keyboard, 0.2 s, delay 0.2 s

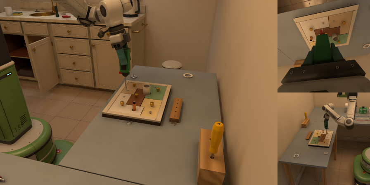R -61 337 916, 25 97 -6, 25 0 97, 46. Base. Camera 560, 0 48 88, 100 0 0

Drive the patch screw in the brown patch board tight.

> d10 f10 s11 x10
